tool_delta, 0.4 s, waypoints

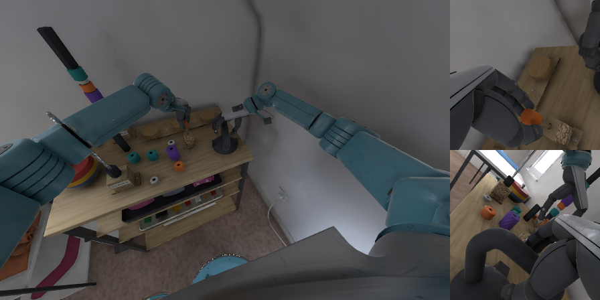R -3 446 459, -32 95 -4, -94 -32 -11, 54, tips 15 12 124, 21 81 125, 4 81 125. L -162 403 466, 0 100 0, -11 0 -99, 24, tips 15 -27 124, 21 -66 126, 4 -66 125. Base. Camera 533, 0 78 63, 100 0 0

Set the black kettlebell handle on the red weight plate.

R500500500500500500501t500500500i500500500m500500500 L500500500500500500477t500496500i500506500m500508500 B500500500
